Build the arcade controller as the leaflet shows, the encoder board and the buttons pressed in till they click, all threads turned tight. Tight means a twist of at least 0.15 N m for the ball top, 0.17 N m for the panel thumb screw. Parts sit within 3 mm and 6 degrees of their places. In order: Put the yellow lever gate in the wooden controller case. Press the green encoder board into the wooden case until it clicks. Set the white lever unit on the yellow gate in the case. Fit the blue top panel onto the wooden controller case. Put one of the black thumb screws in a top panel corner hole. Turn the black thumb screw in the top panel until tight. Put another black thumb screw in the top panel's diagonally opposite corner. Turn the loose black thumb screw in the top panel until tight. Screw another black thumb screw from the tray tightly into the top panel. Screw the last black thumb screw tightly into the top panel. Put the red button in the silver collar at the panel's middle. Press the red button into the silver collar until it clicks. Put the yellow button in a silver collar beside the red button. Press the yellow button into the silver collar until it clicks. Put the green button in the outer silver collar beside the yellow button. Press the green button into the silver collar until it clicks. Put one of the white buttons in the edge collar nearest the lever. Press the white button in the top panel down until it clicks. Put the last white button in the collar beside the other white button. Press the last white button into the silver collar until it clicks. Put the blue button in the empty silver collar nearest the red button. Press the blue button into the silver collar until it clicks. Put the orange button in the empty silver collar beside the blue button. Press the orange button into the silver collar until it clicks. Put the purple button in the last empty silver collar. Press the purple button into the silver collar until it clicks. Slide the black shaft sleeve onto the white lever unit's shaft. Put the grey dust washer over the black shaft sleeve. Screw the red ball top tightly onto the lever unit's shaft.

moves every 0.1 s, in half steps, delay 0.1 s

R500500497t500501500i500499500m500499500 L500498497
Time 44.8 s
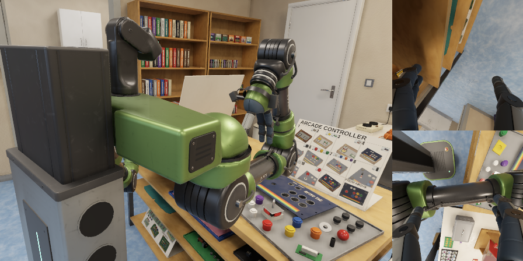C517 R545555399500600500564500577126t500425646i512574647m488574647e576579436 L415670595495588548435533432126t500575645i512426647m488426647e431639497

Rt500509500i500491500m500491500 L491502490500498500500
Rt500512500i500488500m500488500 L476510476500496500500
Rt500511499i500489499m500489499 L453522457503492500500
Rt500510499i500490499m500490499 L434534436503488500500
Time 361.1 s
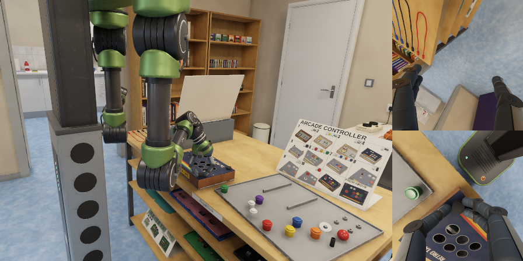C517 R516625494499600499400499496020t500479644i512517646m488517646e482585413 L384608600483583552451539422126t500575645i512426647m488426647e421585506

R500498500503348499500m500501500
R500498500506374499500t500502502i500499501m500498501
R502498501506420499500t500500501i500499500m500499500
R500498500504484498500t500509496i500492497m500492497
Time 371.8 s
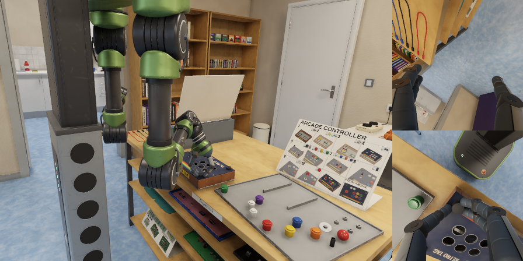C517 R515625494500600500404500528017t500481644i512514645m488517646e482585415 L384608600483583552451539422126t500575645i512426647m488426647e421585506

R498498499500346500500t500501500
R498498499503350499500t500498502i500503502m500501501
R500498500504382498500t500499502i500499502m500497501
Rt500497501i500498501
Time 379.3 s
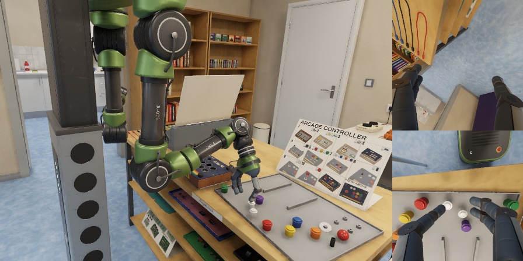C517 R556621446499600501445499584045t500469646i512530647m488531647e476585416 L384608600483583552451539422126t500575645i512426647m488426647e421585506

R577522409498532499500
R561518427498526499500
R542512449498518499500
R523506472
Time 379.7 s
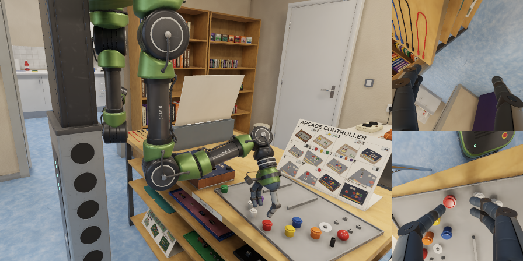C517 R569624431499600501462499592045t500469646i512530647m488531647e483585421 L384608600483583552451539422126t500575645i512426647m488426647e421585506

R509502487
hold
hold
hold
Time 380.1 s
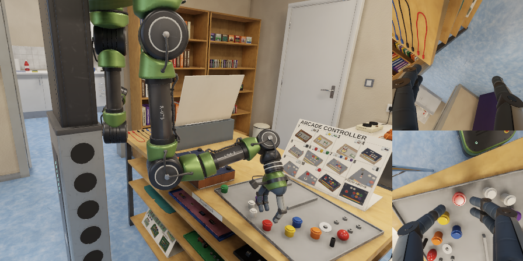C517 R572625428500600500466500594045t500469646i512530647m488531647e485585421 L384608600483583552451539422126t500575645i512426647m488426647e421585506

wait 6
R497520501
R496540502
R496554502
R497552501
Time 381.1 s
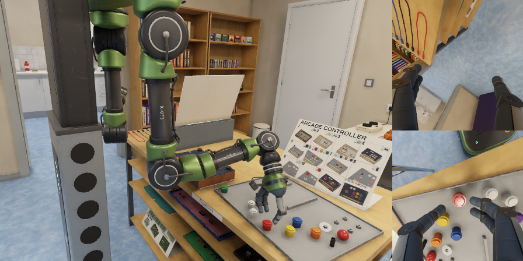C517 R572628428500600500466500594045t500469646i512530647m488531647e484585421 L384608600483583552451539422126t500575645i512426647m488426647e421585506

R497536501
hold
hold
Rt500504500i500496500m500496500
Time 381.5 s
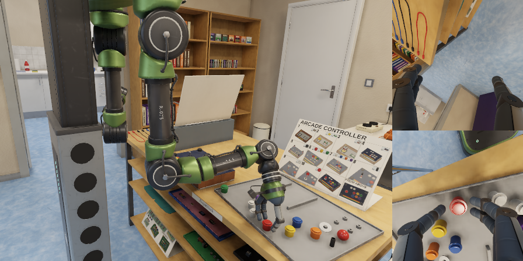C517 R572634428500600500466500594045t500469646i512530647m488531647e484585421 L384608600483583552451539422126t500575645i512426647m488426647e421585506

Rt500512500i500488500m500488500
Rt500512500i500488500m500488500
Rt500511500i500489500m500488500
Rt500503499i500498499m500498499
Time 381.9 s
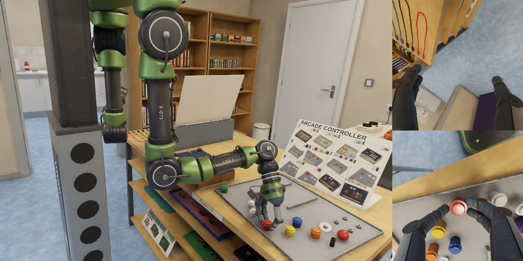C517 R572635428500600500466500594027t500478646i512522647m488522647e484585421 L384608600483583552451539422126t500575645i512426647m488426647e421585506

Rt500507497i500496498m500496498
Rt500511495i500493497m500493497
R499500497t500510496m500492497
Rt500510497i500490497m500490497
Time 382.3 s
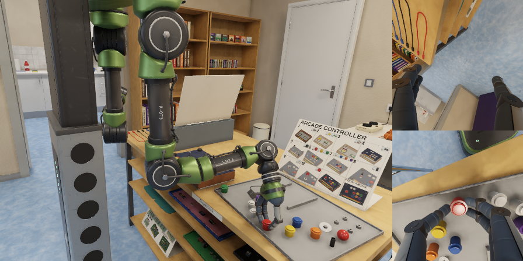C517 R572635428500600500466500594026t500479645i512522647m488522647e484585421 L384608600483583552451539422126t500575645i512426647m488426647e421585506

hold
hold
R498474499
R495450504
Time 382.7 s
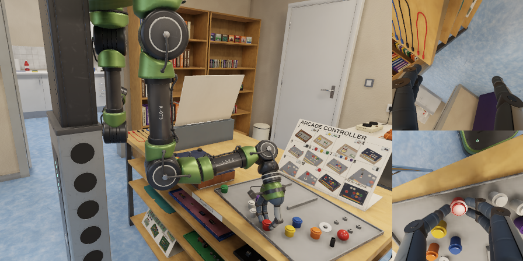C517 R572635428500600500466500594025t500479645i512521646m488521647e484585421 L384608600483583552451539422126t500575645i512426647m488426647e421585506

R481436533501490498500
R465440566500478500500
R449450595500466500500
R441458612500460500500
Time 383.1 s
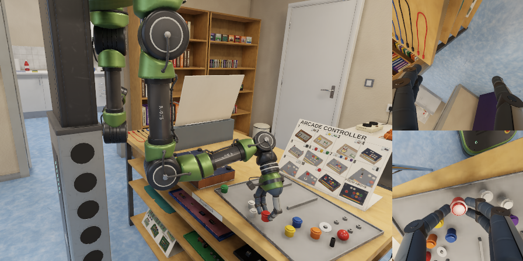C517 R570627432500600500462500592025t500479645i512521646m488521647e483585420 L384608600483583552451539422126t500575645i512426647m488426647e421585506

R435464620502456501500
R433470623502456501500
R433474623502456501500
R434478626502456501500
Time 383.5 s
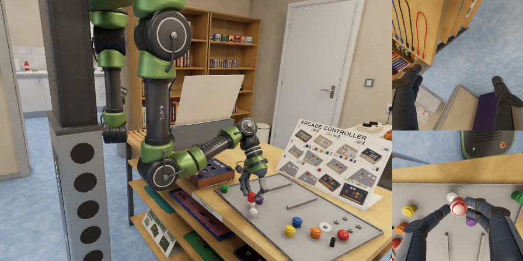C517 R560620451500600499441501581025t500479645i512521646m488521647e480585419 L384608600483583552451539422126t500575645i512426647m488426647e421585506

R434482626502456501500
R434484626502456501500
R434486626502456501500
R433486628502456501500
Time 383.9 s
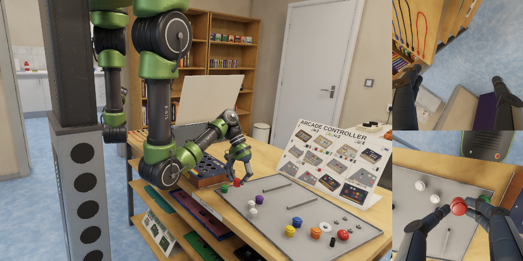C517 R550617471501600499424501564025t500479645i512521646m488521647e483585420 L384608600483583552451539422126t500575645i512426647m488426647e421585506

R433486628503454502500
R433488628502454504500
R433490628501454503500
R433494628502456501500
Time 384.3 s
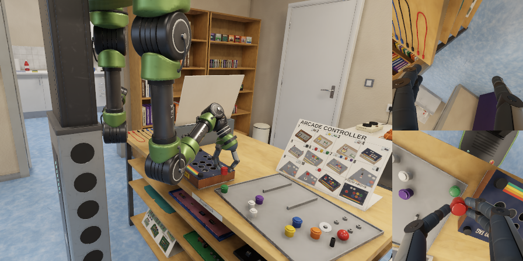C517 R539615492501600499410501543025t500479645i512521646m488521647e486585426 L384608600483583552451539422126t500575645i512426647m488426647e421585506

R432496625502456501500
R432500625502456501500
R434502622502458501500
R439506615502460501500
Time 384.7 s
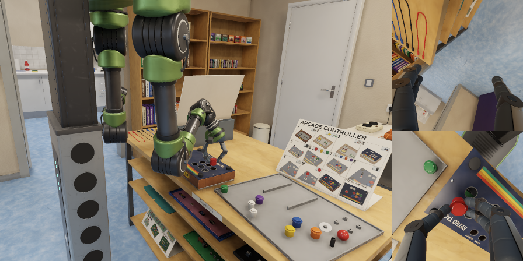C517 R529614513500600499402501520025t500479645i512521646m488521647e488584437 L384608600483583552451539422126t500575645i512426647m488426647e421585506

R450506594502466501500
R463504569502474501500
R480502539
R489500517
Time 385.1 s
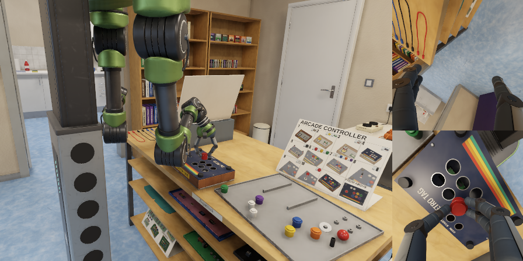C517 R520615529500600499400500500025t500479645i512521646m488521647e488581448 L384608600483583552451539422126t500575645i512426647m488426647e421585506

hold
hold
hold
R501500498502500501500
hold
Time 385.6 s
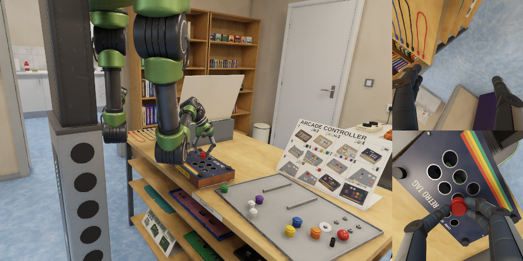C517 R518616532500600499400500497025t500479645i512521646m488521647e488581449 L384608600483583552451539422126t500575645i512426647m488426647e421585506

hold
R499498497
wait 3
R500502500493500500500
R500506500486500500500
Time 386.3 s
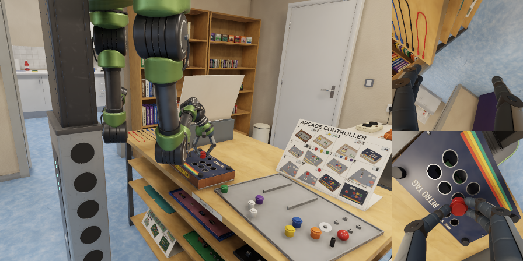C517 R519616532500600500400500497025t500479645i512521646m488521647e488581449 L384608600483583552451539422126t500575645i512426647m488426647e421585506

R498508503477500499500
R498512503471500501500
R500518504474500500500
R499522502480500502500
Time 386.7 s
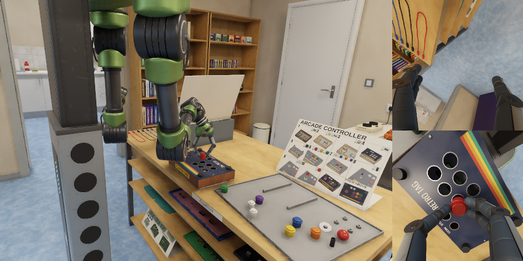C517 R519617532500599489400499497025t500479645i512521646m488521647e488579454 L384608600483583552451539422126t500575645i512426647m488426647e421585506

R498522499
R499518497
R499512497
R500506500500500500500
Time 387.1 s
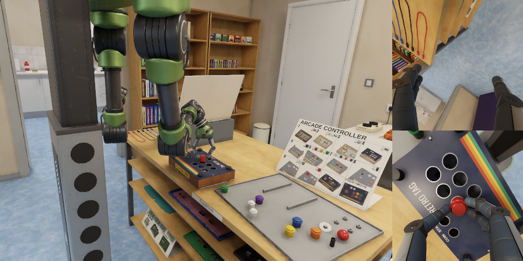C517 R518621533499598481400498497025t500479645i512521646m488521647e489577458 L384608600483583552451539422126t500575645i512426647m488426647e421585506

R499502502
R500500504503500499500
R499500497514500500500
R500502493526500500500
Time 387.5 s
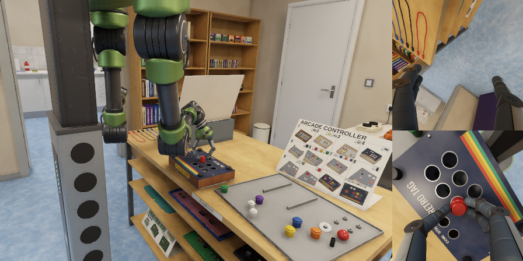C517 R518622533499598481400498498025t500479645i512521646m488521647e489577459 L384608600483583552451539422126t500575645i512426647m488426647e421585506

R500504486532500502500
R500506486532500502500
R500508488523500501500
R500508493
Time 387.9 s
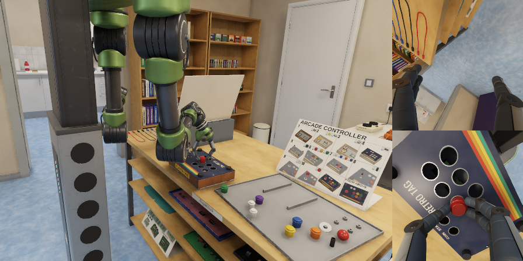C517 R519622532499600495400498497025t500479645i512521646m488521647e488580450 L384608600483583552451539422126t500575645i512426647m488426647e421585506

R500506496
R499504497
hold
hold
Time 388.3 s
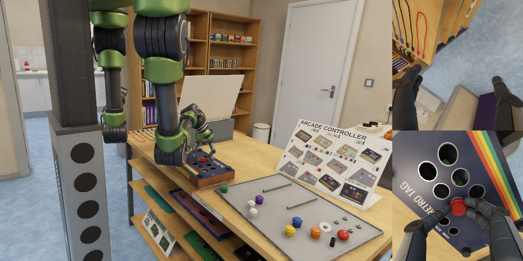C517 R519624532499600501400499497025t500479645i512521646m488521647e488582447 L384608600483583552451539422126t500575645i512426647m488426647e421585506

hold
hold
Rt500508498i500493498m500493498
Rt500503499i500498499m500498499
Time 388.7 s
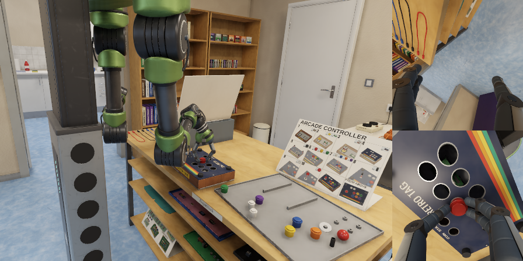C517 R519624532499600501400499497025t500479645i512521646m488521647e488582447 L384608600483583552451539422126t500575645i512426647m488426647e421585506

Rt500499500i500501500m500501500
Rt500498500i500502500m500502500
Rt500497500i500503500m500503500
Rt500496500i500504500m500504500
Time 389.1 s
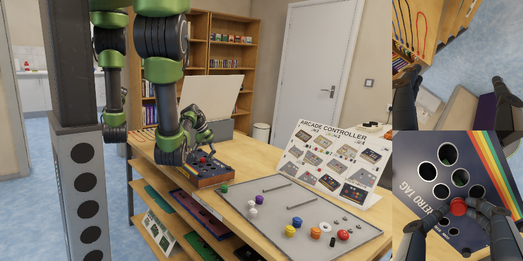C517 R519624532499600501400499497029t500477646i512523647m488523647e488582447 L384608600483583552451539422126t500575645i512426647m488426647e421585506

Rt500496500i500504500m500504500
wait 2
Rt500499500
R499494497
R495476497501500503500
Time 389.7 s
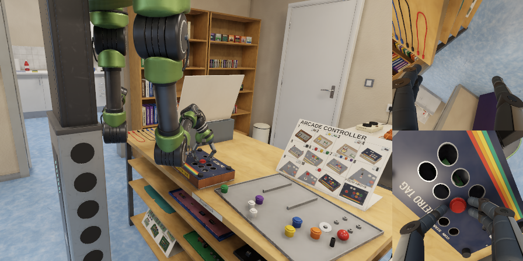C517 R519624532499600501400499497038t500472646i512527647m488527647e488582447 L384608600483583552451539422126t500575645i512426647m488426647e421585506

R490458496501500506500
R473460497500500514500
R459478498498500522500
R461504499496500521500
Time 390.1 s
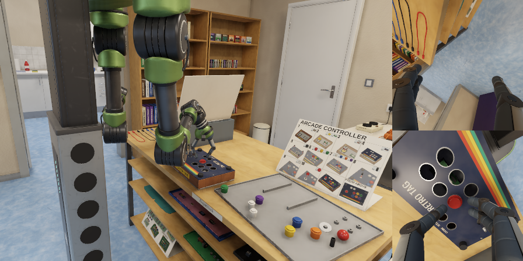C517 R516619532494600501400494497038t500472646i512527647m488527647e488581447 L384608600483583552451539422126t500575645i512426647m488426647e421585506

R472522499
R488528497
R495524497501500503500
R498518496
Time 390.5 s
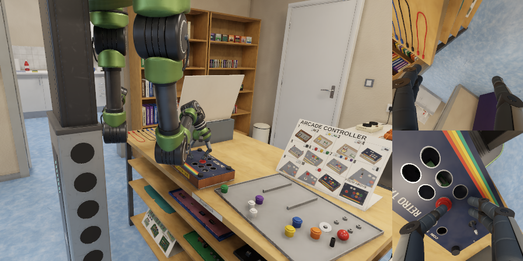C517 R512621532487599499401487497037t500472645i512527647m488527647e488581448 L384608600483583552451539422126t500575645i512426647m488426647e421585506

R498520496
hold
hold
Rt500498502
Rt500497502
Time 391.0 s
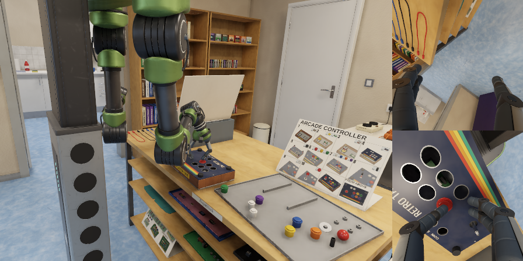C517 R512622532488599500401488498036t500474644i512527647m488527647e488581448 L384608600483583552451539422126t500575645i512426647m488426647e421585506

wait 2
R499490494t500492502i500504500m500503500
R504466486498502503500t500491502
R526456455498512503500t500491502i500503500
R551458424497524501500t500498500
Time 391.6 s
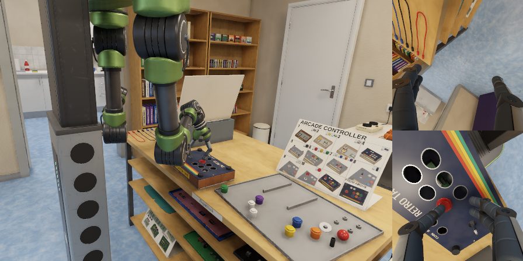C517 R512619531487599499401487498046t500467646i512530647m488529647e488581448 L384608600483583552451539422126t500575645i512426647m488426647e421585506

R571474393497532498500t500502499
R581486381495538497500t500503499
R583492377496538495500
R583496377494540494500
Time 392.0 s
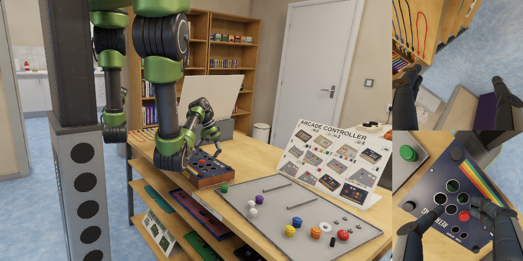C517 R523615515488599500402488516046t500467646i512531647m488530647e489583440 L384608600483583552451539422126t500575645i512426647m488426647e421585506

R583500377494538494500t500501500
R583504377494540494500
R583506377496538495500
R583508377496540495500
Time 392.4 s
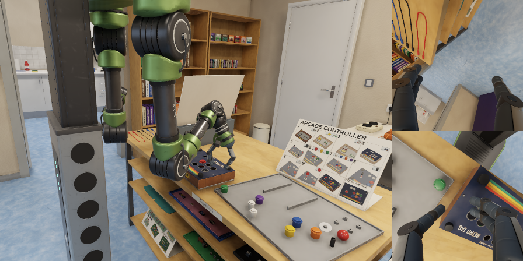C517 R537615496490600500408491537045t500468646i512531647m488530647e488585431 L384608600483583552451539422126t500575645i512426647m488426647e421585506

R585510378496538495500
R585510378494540494500
R583510377494538494500
R583510377496540495500
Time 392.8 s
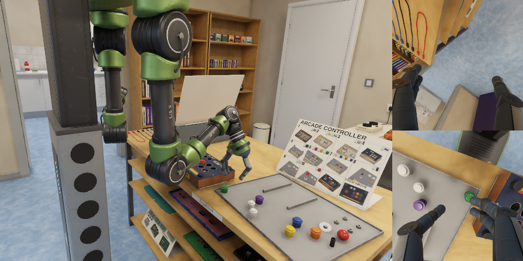C517 R551617476492600500418493556045t500468646i512531647m488530647e486585424 L384608600483583552451539422126t500575645i512426647m488426647e421585506

R583510377497538493500
R583512377497540493500
R583514377497538493500
R585516378496540495500
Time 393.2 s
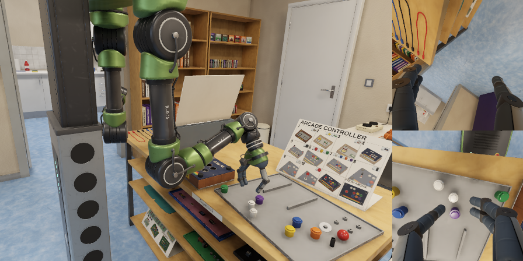C517 R564618457495600501432496573045t500468646i512531647m488530647e486585423 L384608600483583552451539422126t500575645i512426647m488426647e421585506

R585520378496538495500
R585522378497540493500
R582524382497538493500
R579524387497536493500
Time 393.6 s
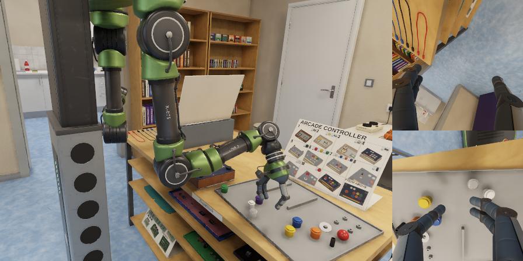C517 R578622438497600501449498586045t500468646i512531647m488530647e491585424 L384608600483583552451539422126t500575645i512426647m488426647e421585506

R565520406498530496500
R549514427498524496500
R530508457
hold
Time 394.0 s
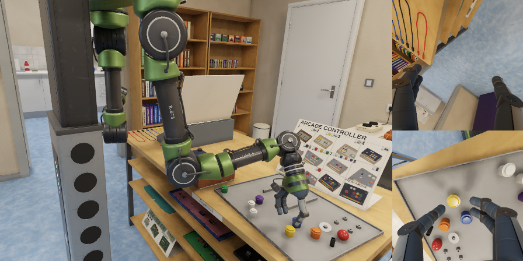C517 R588625423499600501464499593045t500468646i512531647m488530647e498584424 L384608600483583552451539422126t500575645i512426647m488426647e421585506

R504500493
hold
hold
hold
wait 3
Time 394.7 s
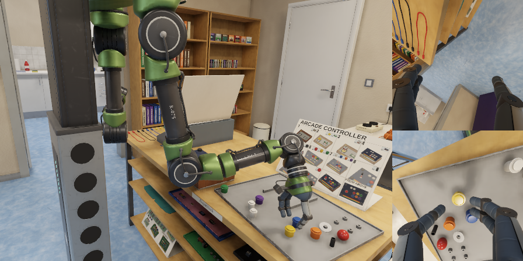C517 R589625422500600500466500594045t500468646i512531647m488530647e500584424 L384608600483583552451539422126t500575645i512426647m488426647e421585506

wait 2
R498520499
R496538500
R496554500
R497552501
R498536499
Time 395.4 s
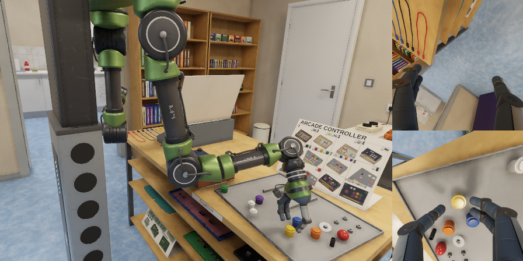C517 R589630422500600500466500594045t500468646i512531647m488530647e499584423 L384608600483583552451539422126t500575645i512426647m488426647e421585506

R498520499
R498506499
Rt500504500i500496500m500495500
Rt500512500i500488500m500488500
